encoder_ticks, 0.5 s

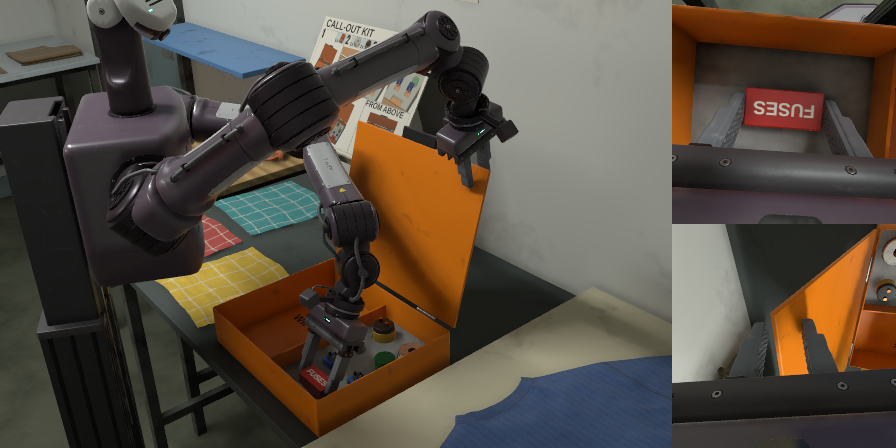R joints 133 28 -121 78 -64 39 30, 612 -129 1134, 23 30 -93, -85 -40 -34, 32. L joints 86 -15 -106 72 -62 26 -154, 304 -206 822, -42 -20 -89, -42 91 -1, 70. Torso joints 683. Base. Camera 175 -1244 1646, 15 88 -45, 98 -20 -6
3561,2365,674,2933,1324,2492,2386,32,3029,1874,838,2867,1342,2345,292,70,683,0,0,2048

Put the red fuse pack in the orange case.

3560,2366,674,2933,1325,2491,2386,32,3021,1869,827,2855,1348,2345,286,67,683,0,0,2048
